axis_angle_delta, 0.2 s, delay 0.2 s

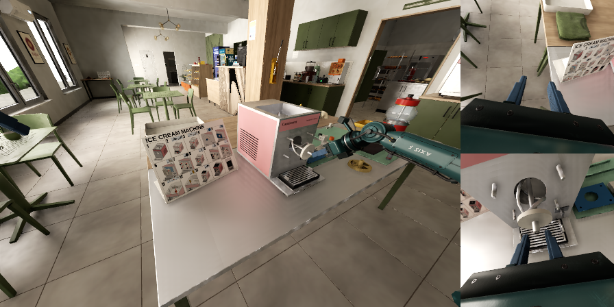R 586 -493 208, 68 19 -70, 27 -96 0, 31. L 510 380 412, 64 0 -77, 0 -100 0, 43. Base. Camera 118 -18 531, 85 -18 -50, -20 -98 0

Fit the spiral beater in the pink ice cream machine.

right position: 1.4 0.4 -1.3; rotation: 0.19 0.98 -0.01 0.5
base: 0.0 0.0 0.0
